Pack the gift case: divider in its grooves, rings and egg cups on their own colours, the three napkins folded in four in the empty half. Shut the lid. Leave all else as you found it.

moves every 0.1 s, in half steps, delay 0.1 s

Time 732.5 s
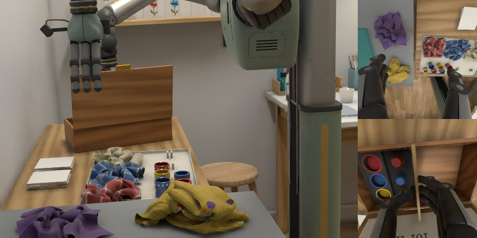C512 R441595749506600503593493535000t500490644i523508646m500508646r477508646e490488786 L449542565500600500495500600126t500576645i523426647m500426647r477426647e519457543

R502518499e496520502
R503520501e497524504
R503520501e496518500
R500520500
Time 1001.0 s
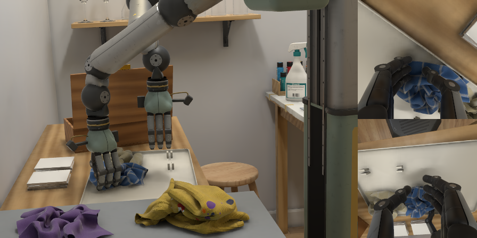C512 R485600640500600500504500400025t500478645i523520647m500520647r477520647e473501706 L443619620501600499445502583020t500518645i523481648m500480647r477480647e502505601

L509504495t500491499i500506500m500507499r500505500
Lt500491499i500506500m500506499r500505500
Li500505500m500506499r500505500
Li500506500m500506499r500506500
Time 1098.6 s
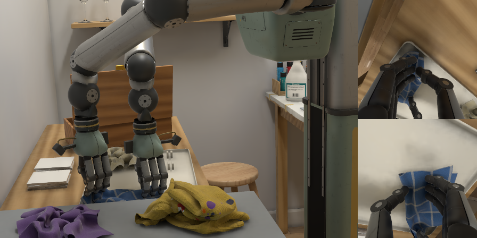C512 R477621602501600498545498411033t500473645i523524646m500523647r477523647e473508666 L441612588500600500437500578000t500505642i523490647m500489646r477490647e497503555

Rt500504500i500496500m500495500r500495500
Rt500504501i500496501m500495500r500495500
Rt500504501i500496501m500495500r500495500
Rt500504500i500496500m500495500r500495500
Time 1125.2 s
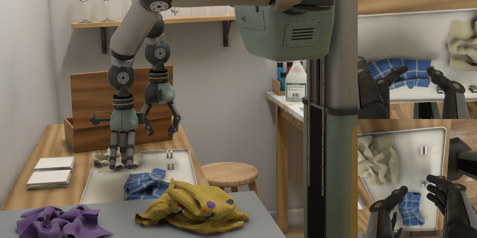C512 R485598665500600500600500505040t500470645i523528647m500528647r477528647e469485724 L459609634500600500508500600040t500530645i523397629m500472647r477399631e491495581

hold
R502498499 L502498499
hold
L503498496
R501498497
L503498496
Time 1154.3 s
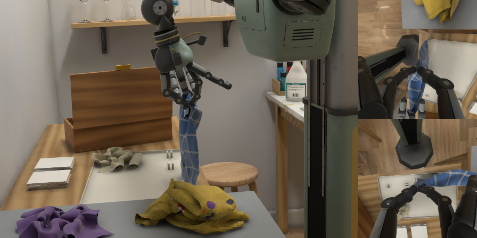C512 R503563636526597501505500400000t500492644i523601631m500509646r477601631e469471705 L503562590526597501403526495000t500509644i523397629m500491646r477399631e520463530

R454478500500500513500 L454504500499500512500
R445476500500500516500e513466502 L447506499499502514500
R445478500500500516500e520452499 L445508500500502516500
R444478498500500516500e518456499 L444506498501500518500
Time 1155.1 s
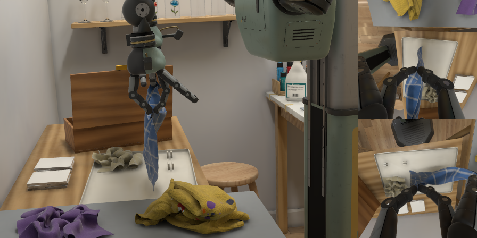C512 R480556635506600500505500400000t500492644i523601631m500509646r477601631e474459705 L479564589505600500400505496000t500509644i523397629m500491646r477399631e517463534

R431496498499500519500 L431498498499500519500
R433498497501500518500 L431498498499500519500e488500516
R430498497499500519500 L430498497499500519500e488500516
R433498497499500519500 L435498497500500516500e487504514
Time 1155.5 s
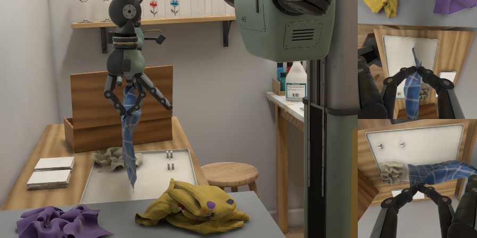C512 R464555634493600500505500400000t500492644i523601631m500509646r477601631e475458704 L463564588492600499400492496000t500509644i523397629m500491646r477399631e515464536

R436498500498500517500 L438500499500500516500
R443498499500500516500 L443500499500500516500
R447500499499500514500 L445500500500500516500
R453500498499500514500 L452500499499500514500
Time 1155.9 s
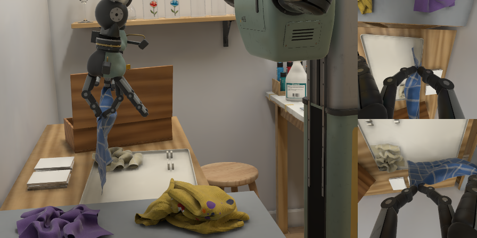C512 R450555634481598499505500400000t500492644i523601631m500509646r477601631e475458703 L449564587481598499402481496000t500509644i523397629m500491646r477399631e512465539

R456500499500500513500e499500489 L456502499500500513500
R463502499499500512500e500500487 L463502499499500512500
R474504498500500509500 L474504498498500510500
R489510501 L489508501
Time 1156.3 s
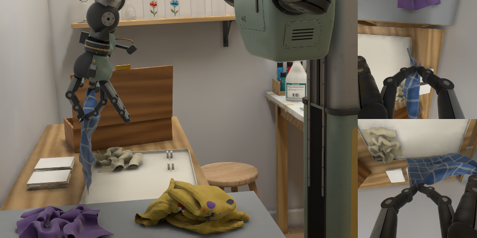C512 R440556633473596499505500400000t500492644i523601631m500509646r477601631e475458701 L440565587472596499404472496000t500509644i523397629m500491646r477399631e510467541

R504514503 L503512501
R515516503 L514516501502500499500
R523518501499500498500 L523520501501500497500
R530522500500500496500 L529522503500500496500
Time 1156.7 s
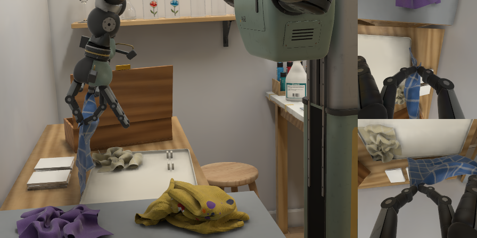C512 R441560633472596499505500400000t500492644i523601631m500509646r477601631e474460700 L440568587472596499404472496000t500509644i523397629m500491646r477399631e509468540

R533524503499500494500 L531522504500500496500
R536526503499500494500 L535524502500500496500
R540528503500500496500 L538528502500500496500
R542530502500500496500 L540530503501500493500e498510496
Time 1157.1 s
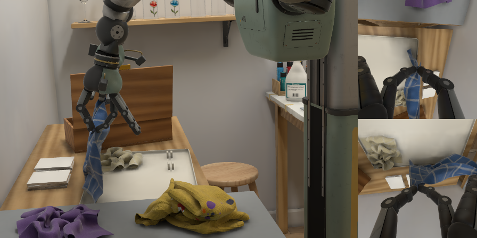C512 R448565634476597498505500400000t500492644i523601631m500509646r477601631e472463701 L447574587475597499403475496000t500509644i523397629m500491646r477399631e510471539

R544532501501500493500 L542532502501500493500
R544534501501500493500 L542532502500500496500
R542532502500500496500e494518492 L542532502500500496500
R545532503500500496500e494518492 L542530502501500493500
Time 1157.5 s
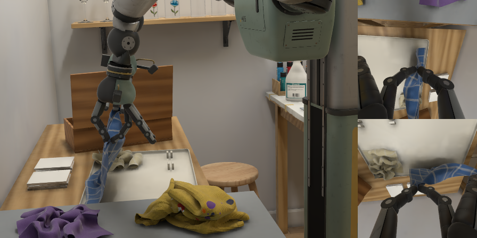C512 R457573634480598499505500400000t500492644i523601631m500509646r477601631e471467700 L456581588479598499402479496000t500509644i523397629m500491646r477399631e510473537

R548532504501500493500e490530494 L545532503501500493500
R547532502501500493500 L543530504501500493500
R547534502501500493500 L545532503501500493500
R548532504499500494500 L547530502499500494500
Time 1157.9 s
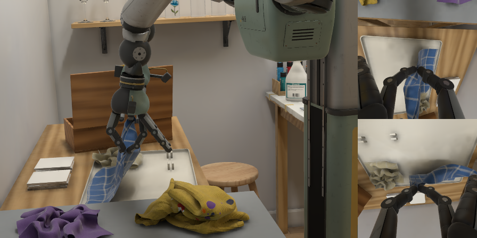C512 R467580634484599499505500400000t500492644i523601631m500509646r477601631e469472698 L465588588484599499401484495000t500509644i523397629m500491646r477399631e509477536

R548532504499500494500 L547530502499500494500
R550532505501500493500 L548530504501500493500
R549532503501500493500 L548530504501500493500
R549530503501498493500 L547528502501500493500
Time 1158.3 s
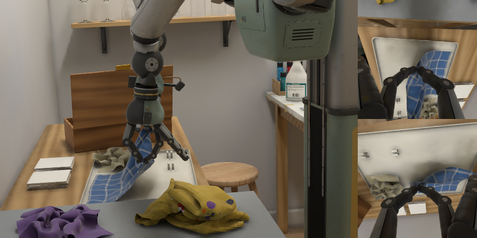C512 R477587635489599499504500400000t500492644i523601631m500509646r477601631e468477696 L475596588489599499401489495000t500509644i523397629m500491646r477399631e509481534

R549528503501500493500 L547528502501500493500e502536487
R549526503499500494500 L547524502e503538489
R549522503500500496500 L548522504500500496500
R552522504500500496500e500518479 L548520504500500496500
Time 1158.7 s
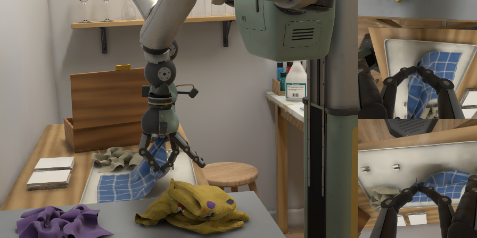C512 R488593635494600499505500400000t500492644i523601631m500509646r477601631e467483693 L485602589494600500400494495000t500509644i523397629m500491646r477399631e510488532

R551520502500500496500 L548518504500500496500
R549518503500500496500 L545516503500500496500
R550518505500500496500 L545516503502500495500
R548520504500500496500 L548518504502500495500
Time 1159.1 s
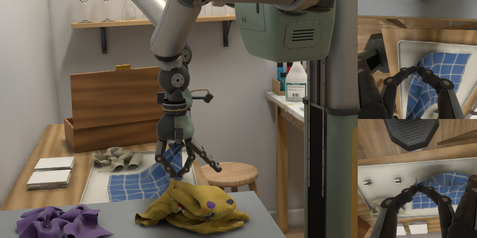C512 R499598636497600500505500400000t500492644i523601631m500509646r477601631e467487689 L495606589497600500400497495000t500509644i523397629m500491646r477399631e510492531

R547518502500500496500 L545516503500500496500
R529510503 L528508501
L510502502499500498500
hold
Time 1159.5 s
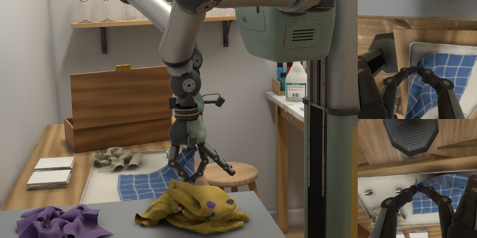C512 R506601636500600500505500400000t500492644i523601631m500509646r477601631e467491685 L502609589500600500400500495000t500509644i523397629m500491646r477399631e511495530

R501498502
hold
hold
hold
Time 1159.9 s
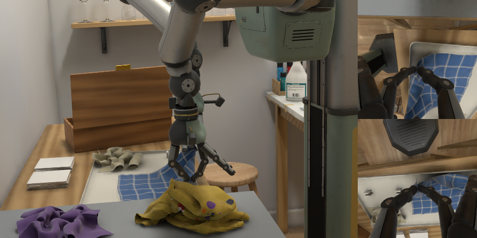C512 R506601636500600500505500400000t500492644i523601631m500509646r477601631e467492685 L502609590500600500400500495000t500509644i523397629m500491646r477399631e511495530

hold
hold
hold
hold
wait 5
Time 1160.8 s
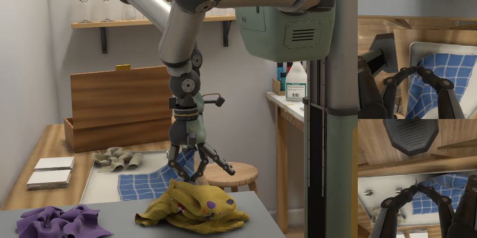C512 R506601636500600500505500400000t500492644i523601631m500509646r477601631e467491685 L502609590500600500400500495000t500509644i523397629m500491646r477399631e511495530

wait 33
R484496500500498496500 L493494499499500503500
R466490496500498491500 L485490497500498504500
R457488496500498491500e497486533 L480490497500498504500
R458490498500498491500e499488528 L480490497500498504500
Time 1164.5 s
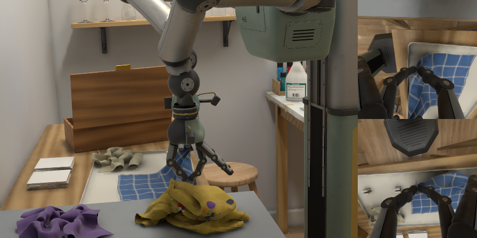C512 R503600636503600500505500400000t500492644i523601631m500509646r477601631e466491689 L500608589499600500400499495000t500509644i523397629m500491646r477399631e511494530

R460492497502500490500e496490527 L479490495498498505500
R457492496501500488500 L479492495499498507500
R457494496501498488500 L479496495499498507500
R459498495501498488500 L479498495499498507500
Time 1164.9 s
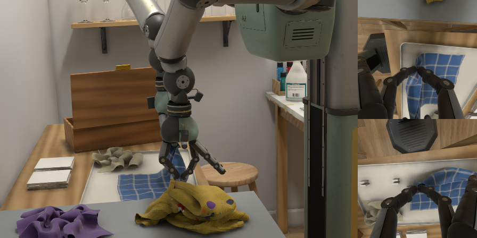C512 R493598635511599500506500400000t500492644i523601631m500509646r477601631e466488694 L495606588495600500400495493000t500509644i523397629m500491646r477399631e512493529

R457500496500498487500 L476496497500498509500
R459502495500498487500 L476498497500498509500
R459504495500498487500 L476500497499498507500
R460506497500498487500 L478500496499498507500e497496504
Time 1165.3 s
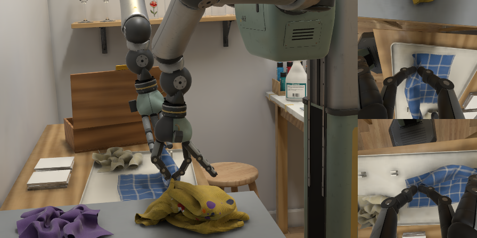C512 R484599633521598501508499400000t500492644i523601631m500509646r477601631e466489696 L490606587489599499401489492000t500509644i523397629m500491646r477399631e512493528

R460506497501498488500 L478502496500498509500
R461506496501498488500 L478502498500498509500
R464510497500498487500 L480504497499498507500
R467516497500498487500e502512470 L481508499500500504500
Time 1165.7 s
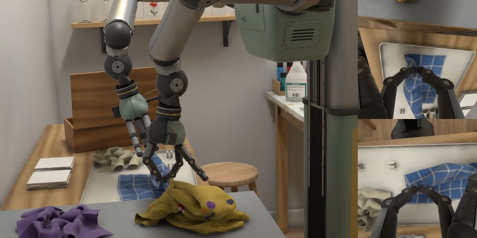C512 R475600632530595501509498400000t500492644i523601631m500509646r477601631e466492694 L484607586483599499402483490000t500509644i523397629m500491646r477399631e512492528

R470518498500498487500 L482510501500500504500
R470520498500498487500 L483510498501498506500
R472522499500500487500 L485510497501498506500
R472520499501500488500 L486510499500500504500
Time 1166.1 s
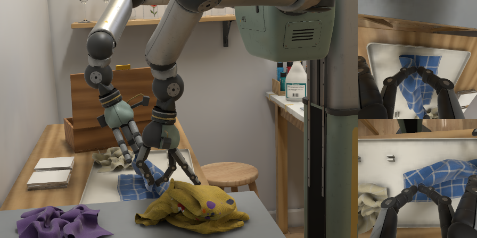C512 R468604631540591502511497401000t500492644i523601631m500509646r477601631e466495688 L480609585480598499403480489000t500509644i523397629m500491646r477399631e512494528

R472522499501500488500 L485512501498500505500
R477522499501500488500 L487512500e498520501
R480522501501500488500 L488510499e503526494
R482520501502498490500 L490510498501498502500e506524494
